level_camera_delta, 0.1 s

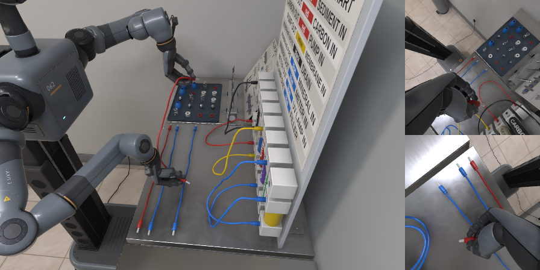R -101 704 556, 85 50 17, -51 86 2, 6, tips 15 37 123, 25 59 125, 6 60 124, -13 53 121. L -58 452 826, 78 62 -10, 60 -78 -15, 3, tips 16 -40 123, 25 -61 125, 6 -57 124, -13 -51 120. Base. Camera 791, -2 67 74, 100 3 0

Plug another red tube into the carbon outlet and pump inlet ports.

R508498487487479480494t503515495i499488496m500495498r500500500 L514511504516522484497t504482493i499513495m500506497r500500500 B500500500
